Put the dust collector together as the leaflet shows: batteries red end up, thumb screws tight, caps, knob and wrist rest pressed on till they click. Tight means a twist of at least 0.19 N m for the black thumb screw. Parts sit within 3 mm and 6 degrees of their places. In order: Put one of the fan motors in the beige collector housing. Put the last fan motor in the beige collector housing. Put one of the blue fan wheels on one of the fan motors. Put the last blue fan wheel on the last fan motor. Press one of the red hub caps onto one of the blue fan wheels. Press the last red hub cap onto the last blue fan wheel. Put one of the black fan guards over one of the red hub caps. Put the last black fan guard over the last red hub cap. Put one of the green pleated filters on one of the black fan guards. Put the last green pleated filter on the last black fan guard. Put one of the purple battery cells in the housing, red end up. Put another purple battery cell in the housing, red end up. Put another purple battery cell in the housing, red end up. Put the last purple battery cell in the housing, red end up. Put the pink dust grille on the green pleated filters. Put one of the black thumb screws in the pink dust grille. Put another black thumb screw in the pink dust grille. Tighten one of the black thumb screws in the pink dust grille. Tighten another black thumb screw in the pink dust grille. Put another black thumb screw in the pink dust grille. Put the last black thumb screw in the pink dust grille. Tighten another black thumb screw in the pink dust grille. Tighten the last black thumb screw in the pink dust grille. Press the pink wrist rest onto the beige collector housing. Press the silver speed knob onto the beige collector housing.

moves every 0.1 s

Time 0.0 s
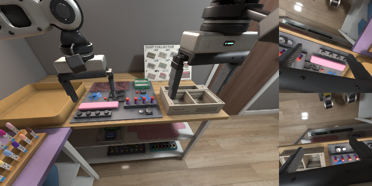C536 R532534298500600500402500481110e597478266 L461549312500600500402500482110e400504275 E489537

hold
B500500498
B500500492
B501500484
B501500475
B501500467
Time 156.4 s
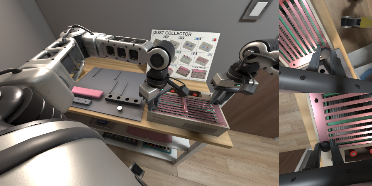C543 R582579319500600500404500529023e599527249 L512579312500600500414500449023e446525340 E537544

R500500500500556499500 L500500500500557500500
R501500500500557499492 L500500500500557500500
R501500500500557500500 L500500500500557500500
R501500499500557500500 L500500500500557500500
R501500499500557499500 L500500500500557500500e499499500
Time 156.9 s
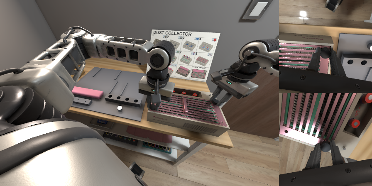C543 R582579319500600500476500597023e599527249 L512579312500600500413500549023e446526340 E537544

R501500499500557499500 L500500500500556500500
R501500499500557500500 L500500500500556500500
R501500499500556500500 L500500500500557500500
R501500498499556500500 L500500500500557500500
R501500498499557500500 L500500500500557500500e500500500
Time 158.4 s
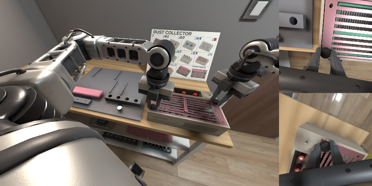C543 R582578319500600500527500404023e599525249 L512578312500600500589500454023e446528340 E537544

R499500499500556500500 L501500500500557500500
R499500499499556501500 L501500500500557500500
R499500499500557501500 L501500500500557500500
R499500499500557500500 L501500500500557500500e501500500
R499500499500553500500 L501500500500553499500
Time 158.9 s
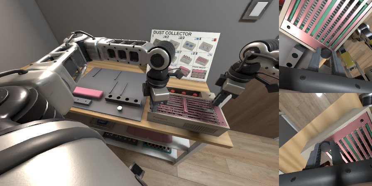C543 R583579319500600501431500428023e599525249 L512579312500600500505500400023e446529340 E537544

R499500500500533500500 L501500500500534499500
R499500500500513500500 L501500500500513500500
hold
hold
L500500500
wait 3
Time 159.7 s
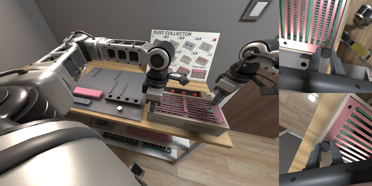C543 R582579319500600501413500452023e599525249 L512579312500600500475500403023e446529340 E537544

R500500500500476500510 L500500500500477500510
R500500500500453500508 L501500500500454500508
R499500500500443500500 L501500500500444500500
R500500500500443500500 L500500500500443500500
R500500500500443500500e500501500 L500500500500443500500e498497500
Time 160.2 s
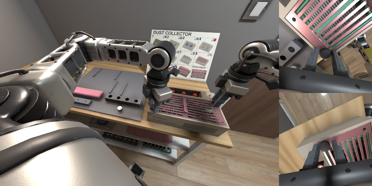C543 R582579319500600500469500405031e599525249 L512579312500600500546500411031e446530340 E537544

R500500500500443500500 L500500500500443500500
R500499500500443500500 L500500500500443500500
R501500500500443500500 L500500500500443500500
R501500500500443500500 L500500500500443500500e501497499
R500500500500443500500 L500500500500443500500
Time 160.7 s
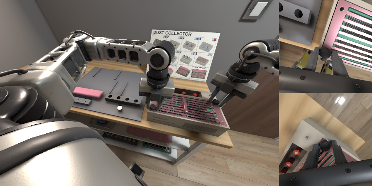C543 R582579319499600500567500425031e599526249 L512579312500600500600500496031e446528340 E537544

R500500500500443500500 L500500500500443500500
R500500500500443500500 L499500500500443500500
R500500500500443500500 L500500500500443500500e499496500
R500500500500443500500 L500500500500443500500
R500500500500443500500 L500500500500443500500
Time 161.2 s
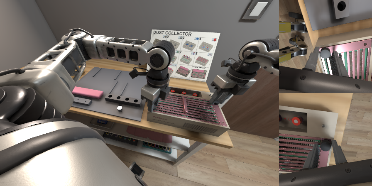C543 R582579319500600500598500520031e598526249 L512579312500600500554500584031e446527340 E537544

R500500500500443500500 L500500500500443500500
R500500500500443500500 L500500500500443500500
R500500500500443500500 L500500500500443500500e500496500
R500500500500443500500 L500500500499443500500
R500500500500443500500 L500500500499443500500
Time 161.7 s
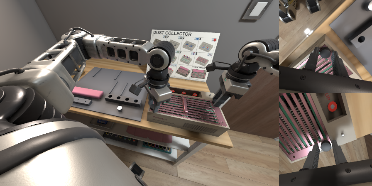C543 R582579319501600500532500595031e599526249 L512579312500600500454500589031e446527340 E537544

R500500500500443500500 L500500500500443500500
R500500500499443500500 L500500500500443500500
R500500500499443500500 L500500499500443500500e500497500
R500500500500443500500 L500500500500443500500
R500500500500443501500 L500500500500443500500
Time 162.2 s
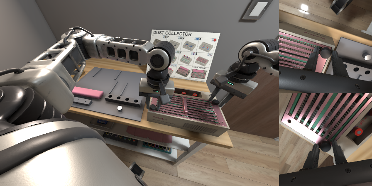C543 R582579319501600500434500575031e599527249 L512579312500600500400500505031e446526340 E537544

R501501500500443500500 L500500500500443500500
R500500500500443500500 L500500500500443500500e499496500
R500500500500446500500 L500500500500447500500
R500500500500466500500 L501500500500466500500
R500500500500487500500 L500500500500487500500
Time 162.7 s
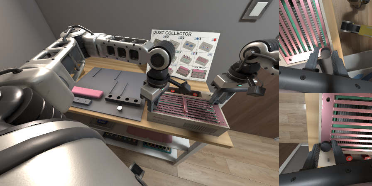C543 R582579319500600501400500494031e599527249 L512579312500600500435500424031e446525340 E537544

hold
hold
R500500500500524500486 L500500500500523500486
R500500500500547500500 L500500500500546500500
R500500500500556500500 L500500500500557500500
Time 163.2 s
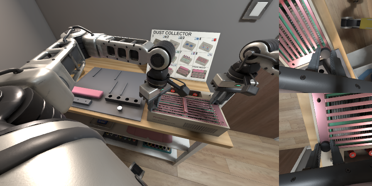C543 R582579319500600501403500524023e599527249 L512579312500600500415500447023e446526340 E537544

R500500500500557500500 L500500500500557500500e500500500
R501500500500558500492 L500500500500557500500
R501500500500557500500 L500500500500557500492
R501500500500557500500 L501500501500557500500
R501500500500557500500 L501500500500557500500e500499500
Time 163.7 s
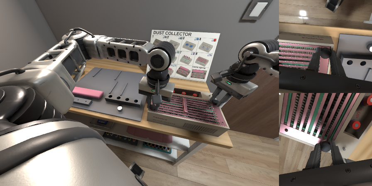C543 R582579319500600500472500596023e599527249 L512579312500600500412500547023e446527340 E537544

R501500499500558500500 L501500500500557500500
R501500499500558500500e500497501 L501500500500557500500
R501500499500557500500 L501500500500557500500
R501500499500557500500 L501500500500557500500
R501500498499557500500 L501500500500557500500
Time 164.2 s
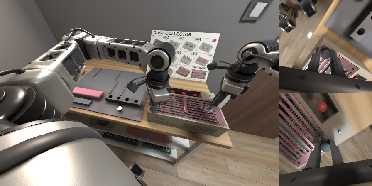C543 R582579319500600500569500572023e599527249 L512579312500600500496500600023e446527340 E537544

R501500498499557500500 L501500500500557500500
R501500498499557500500 L501500500499557500500
R500500498499558500500 L501500500499557500500
R500500498499558500500 L501500500500557500500e499499500
R500500498499557500500 L501500500500557500500
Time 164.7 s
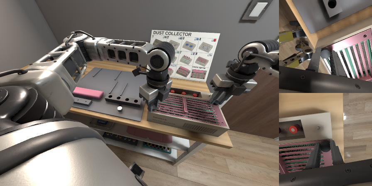C543 R582579320500600500597500476023e598527249 L512579312500600500584500554023e446528340 E537544

R500500498500557500500 L501500500500557500500
R499500498500557500500 L501500500500557500500
R499500498499557500500 L501500500500557500500
R499500498499557501500 L501500500500557500500e500498499
R499500498500557501500 L501500500500557500500
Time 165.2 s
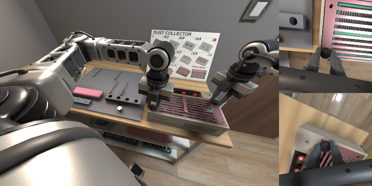C543 R583579319500600500528500404023e599526249 L512579312500600500589500454023e446529340 E537544

R499500499500557501500e501496498 L500500500500557500500
R498500499500557501500 L500500500500557500500
R499500499500557500500 L500500500500557500500
R499500499500557500500 L500500500500557500500
R499500500500553500500 L500500500500554500500e501499500
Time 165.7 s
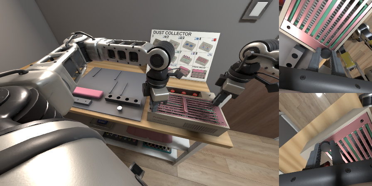C543 R582579319500600500431500427023e599525249 L512579312500600500505500400023e446530340 E537544

R499500500500534500500 L500500500500534500500
R499500500500513500500 L500500500500513500500
hold
hold
R499500500500477500510 L500500500500477500510
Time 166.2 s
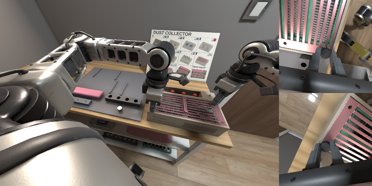C543 R582579319500600500413500452023e599525249 L512579312500600500475500403023e446529340 E537544

R499500500500453500508 L500500500500453500508
R499500500500443500500 L500500500500443500500
R500500500500443500500 L500500500500443500500e501497501
R501500500500443500500 L500500500500443500500
R501500500500443500500 L500500500500443500500
